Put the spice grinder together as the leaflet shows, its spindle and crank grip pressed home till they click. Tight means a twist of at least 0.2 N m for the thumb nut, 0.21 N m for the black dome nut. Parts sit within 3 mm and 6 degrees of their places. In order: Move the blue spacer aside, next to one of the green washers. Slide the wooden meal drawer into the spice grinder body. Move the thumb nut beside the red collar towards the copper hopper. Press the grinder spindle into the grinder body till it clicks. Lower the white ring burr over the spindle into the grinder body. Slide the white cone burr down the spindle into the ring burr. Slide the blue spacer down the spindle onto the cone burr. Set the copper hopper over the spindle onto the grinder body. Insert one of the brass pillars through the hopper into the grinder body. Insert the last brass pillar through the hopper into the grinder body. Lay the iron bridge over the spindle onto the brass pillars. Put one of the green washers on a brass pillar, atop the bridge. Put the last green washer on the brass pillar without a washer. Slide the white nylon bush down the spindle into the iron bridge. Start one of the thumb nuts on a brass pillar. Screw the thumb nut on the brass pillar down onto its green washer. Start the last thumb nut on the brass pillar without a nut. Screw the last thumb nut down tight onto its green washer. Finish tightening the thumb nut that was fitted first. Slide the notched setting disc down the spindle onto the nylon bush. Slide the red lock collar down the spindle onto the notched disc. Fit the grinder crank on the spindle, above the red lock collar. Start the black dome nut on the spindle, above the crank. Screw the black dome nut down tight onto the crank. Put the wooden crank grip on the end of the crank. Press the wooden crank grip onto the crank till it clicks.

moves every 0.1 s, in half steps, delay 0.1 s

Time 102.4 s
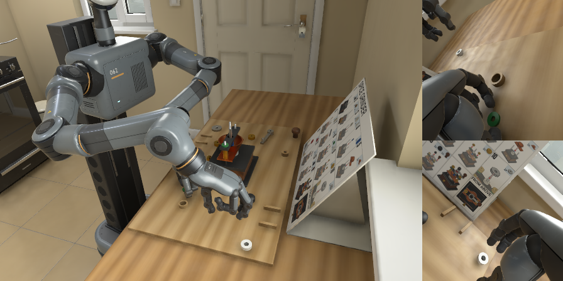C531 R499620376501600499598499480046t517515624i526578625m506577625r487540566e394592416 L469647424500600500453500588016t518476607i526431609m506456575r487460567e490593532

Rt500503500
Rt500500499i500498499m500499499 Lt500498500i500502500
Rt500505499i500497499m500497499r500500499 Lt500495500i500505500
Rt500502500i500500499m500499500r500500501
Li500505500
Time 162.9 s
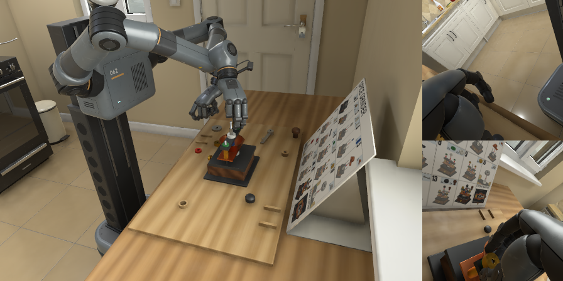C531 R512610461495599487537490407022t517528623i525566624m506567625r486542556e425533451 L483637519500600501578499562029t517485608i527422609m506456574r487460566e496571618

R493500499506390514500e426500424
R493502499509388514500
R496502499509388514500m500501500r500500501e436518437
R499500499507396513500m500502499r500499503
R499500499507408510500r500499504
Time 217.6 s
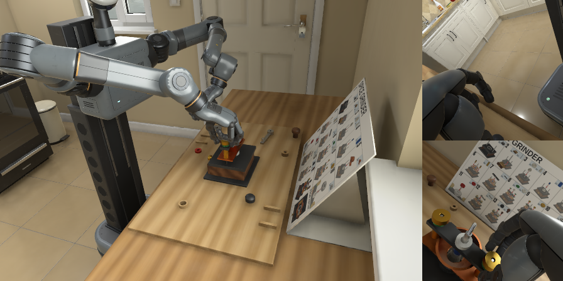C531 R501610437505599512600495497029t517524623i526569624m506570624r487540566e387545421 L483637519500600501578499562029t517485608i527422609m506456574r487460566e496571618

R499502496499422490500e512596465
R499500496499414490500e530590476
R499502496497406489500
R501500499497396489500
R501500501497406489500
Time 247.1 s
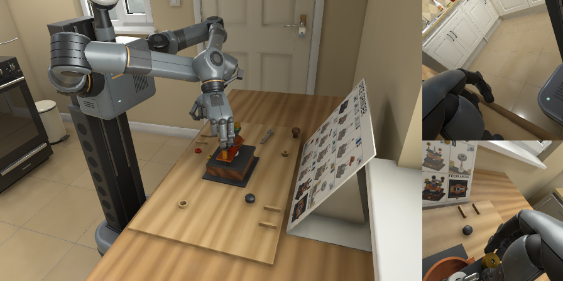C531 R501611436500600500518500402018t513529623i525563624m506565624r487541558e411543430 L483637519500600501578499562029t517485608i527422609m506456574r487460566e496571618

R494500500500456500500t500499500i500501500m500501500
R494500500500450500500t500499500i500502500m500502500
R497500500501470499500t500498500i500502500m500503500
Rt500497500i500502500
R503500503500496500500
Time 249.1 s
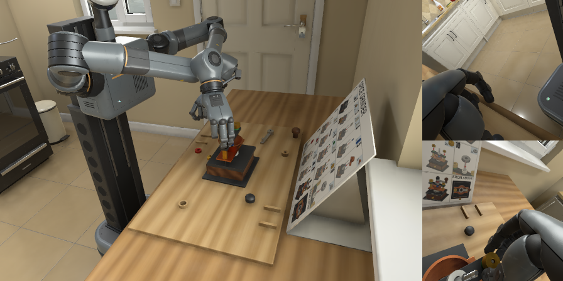C531 R501611437500600500516500401017t513530623i525563624m506565624r487540562e412543431 L484637520500600501578499562029t517485608i527422609m506456574r487460566e496571618

Rt508523492r500500497 L496498499
Rt507519494i499491497m500490496
R496498499499496501500t503508498i500496499m500496499r500500501
R496498499500486500500t500499500i500501500m500501500
R496500499501462501500i500501500
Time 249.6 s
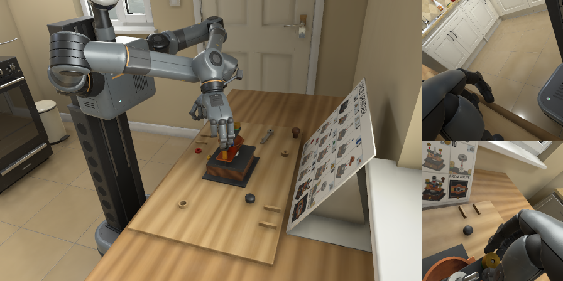C531 R501611436500600499519499402019t513529623i525564624m506565624r487540559e411543430 L483637519500600501578499562029t517485608i527422609m506456574r487460566e496571618

R494500500501434501500t500499500i500502500m500502500e446502472
R494498500501418499500t500498500i500502500m500503500
R497498500501416499500t500497500i500503500m500504500
R499498501500442500500m500502500
R500498503499474499500 L501500501
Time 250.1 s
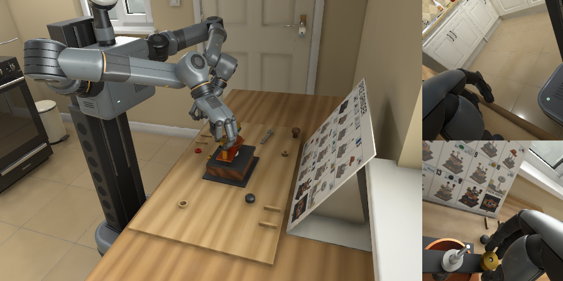C531 R500611436499600500571500430026t513526623i525569625m506569624r487540560e396545423 L483637519500600501578499562029t517485608i527422609m506456574r487460566e496571618

Ri500500499
R503500503 L500500503
Rt504502500i500499500m500499500r500500507
R499500499t504505500i499493500m500493500
Ri499490500m500490500r500500505
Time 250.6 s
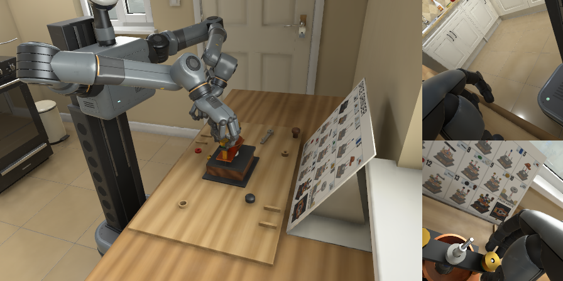C531 R500610437500600499576499435026t515526623i525568624m506569624r487540564e396546422 L483637519500600501578499562029t517485608i527422609m506456574r487460566e496571618

R499500499i500499500m500495500
Ri500498500m500498499 L500500500
Rt502516495i499493497m500493496r500500498
Rt503528489i499485495m500486493r500500497
Rt504532486i499482493m500483492r500500497
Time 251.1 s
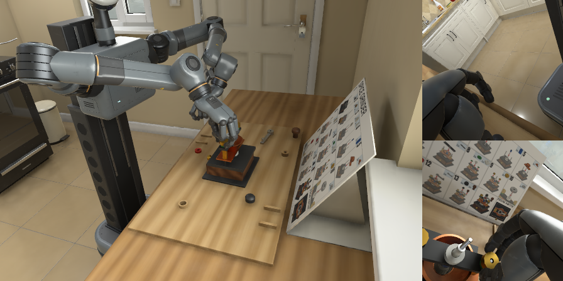C531 R500610436500600499576499435018t517530623i525565625m506564624r487540566e396546422 L483637519500600501578499562029t517485608i527422609m506456574r487460566e496571618

R497500500500504500500r500500497
R499500499501532501500i499482494r500500497e523488514
R501500499501568501500r500500497
R501500499500590500500m500483492r500500497
R499500499497592500500e575490541
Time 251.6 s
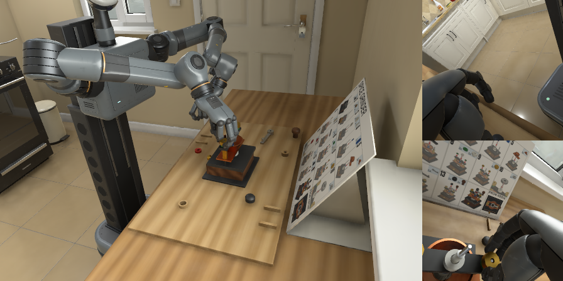C531 R501611437500600500551500414017t512530622i525563624m506565624r487540561e405544427 L483637520500600501578499562029t517485608i527422609m506456574r487460566e496571618

R496500499497564500500t511532486m500482492r500501497
R497498500
R500498500500506500500m500486494
Rt513531487r500501499
Rt511527490i499485495m500489495
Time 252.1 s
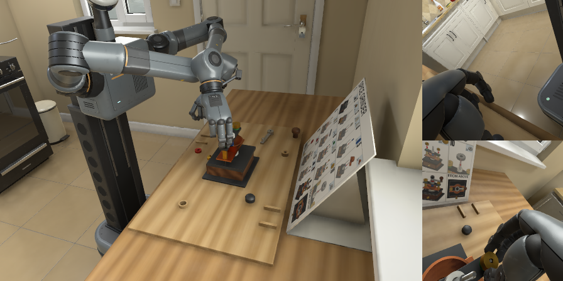C531 R500611436500600500516500401016t511531622i525564624m506562624r487541558e411543431 L483637519500600501578499562029t517485608i527422609m506456574r487460566e496571618

R501500501500494500500t505512497i499494498m500495498
R501500501501484501500t499500500i500501500m500500499r500499501
R501500501501462501500t500499500m500501500
R501500501500436500500t500499500i500501500m500501500
R499500501501420499500t500498500i500502500m500502500e433504468
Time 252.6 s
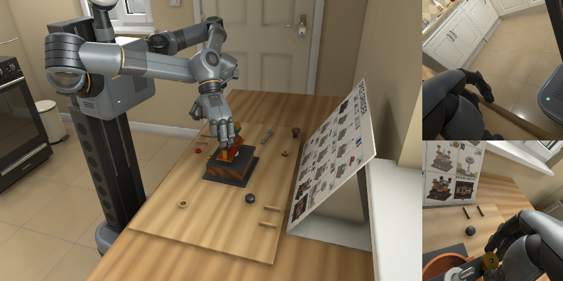C531 R500611436500600500536500407020t511528623i525566625m506564624r487541558e405544427 L483637519500600501578499562029t517485608i527422609m506456574r487460566e496571618

R499498501501418499500t500496500i500504500m500504500
R499498501500444500500t503495500i500504500m500504500r500499504
R499500501500478500500t504497501i500502500m500504501r500499506
R500500500t504499501r500499506
Rt503500501i500499500m500501500r500500504
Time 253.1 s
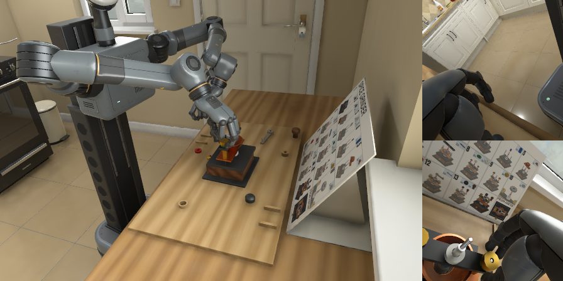C531 R500610437500600499575500434030t514523623i526570625m506569625r487540563e396545423 L483637519500600501578499562029t517485608i527422609m506456574r487460566e496571618

Rr500500503
hold
hold
R501500501
hold
hold
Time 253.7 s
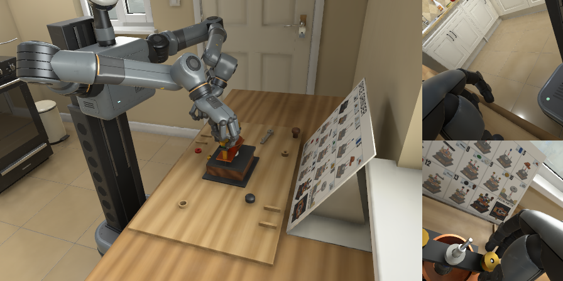C531 R500610437500600500575500434029t516523624i526569625m506570624r487540566e396545423 L483637519500600501578499562029t517485608i527422609m506456574r487460566e496571618

hold
Rt501506500i500495500m500496500
Rm500491500
Rt500506500i499494500m500490500
Rt500505500i500499500m500501500
Rt501511497i500494498m500497498r500501499
Rt502524491i499488496m500490495r500500498
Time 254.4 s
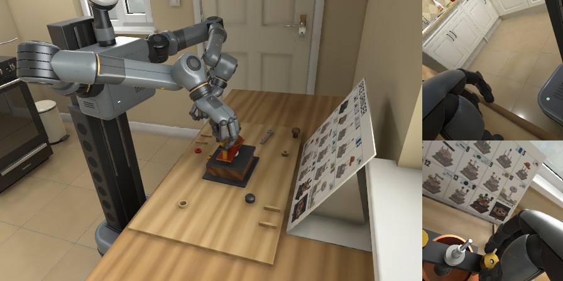C531 R500610436500600500575500434021t517528624i525566625m506566625r487540566e396545423 L483637519500600501578499562029t517485608i527422609m506456574r487460566e496571618

Rt503527489i499485495m500486494r500500497
Rt502523491i499486496m500488495r500500497
R500500500500514500500t503527489i499484494m500486494r500500497
R501500499500550500500t503530487i499482494m500484493r500500497
R501500499500580500500t503525491i499485496m500487495r500500497e562486531
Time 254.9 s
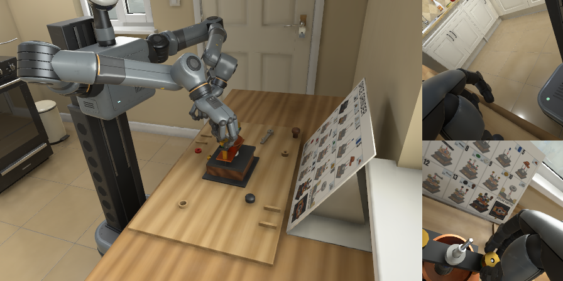C531 R500611437500600500569500428017t516531623i525565624m506564624r487540562e400545424 L483637519500600501578499562029t517485608i527422609m506456574r487460566e496571618

R501500499500592500500i499486496r500500497
R499500499499580501500t509529488i499486495m500485493r500501497
R497500500499544501500t511531488i499486495m500483493
Rt512531488
R496498499500502500500t513531488r500501499
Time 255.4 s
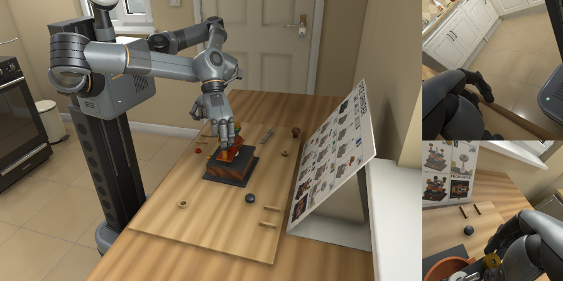C531 R501611437500600500517500401017t511531623i525562624m506565624r487541558e412543431 L484637520500600501578499562029t517485608i527422609m506456574r487460566e496571618

hold
R497500500500498500500t507519494i499492497m500490496
R497500500500492500500t500504499i500498499m500499499r500499500
R496500499500474500500t499500500i500501500m500501500r500499501e479494490
R496500499500446500500t499499500i500501500m500502500
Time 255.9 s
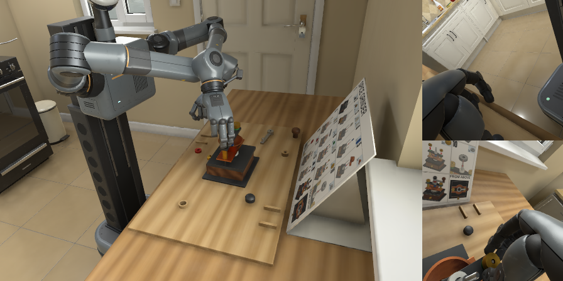C531 R501611437500600500521500402019t512529623i525564624m506566625r487541557e410543430 L483637519500600501578499562029t517485608i527422609m506456574r487460566e496571618

R494500500501424501500t499499500i500502500m500502500
R494500500503416500500t500498499i500502500m500503500
R497500500501426499500t502494500i500504500m500504500r500500502e439510474
R500500503501456499500t504496500i500504500m500502500r500499505
Rt504498501r500499506
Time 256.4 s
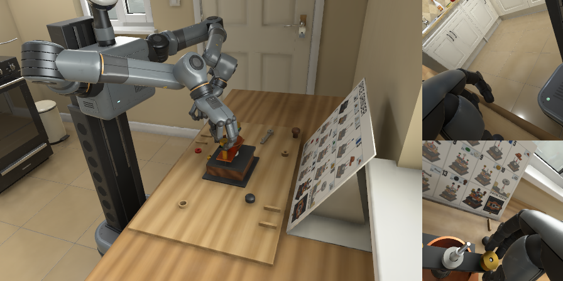C531 R500611436500600500571500429026t512526623i525568625m506569625r487541558e397545423 L483637519500600501578499562029t517485608i527422609m506456574r487460566e496571618

R501498504t503500500i500501500r500500506
Ri500499500
Rt501506500i500495500m500496500r500500503
Rt501511500i499490500m500490500
R499500499t501505499i500497499m500497499r500500501
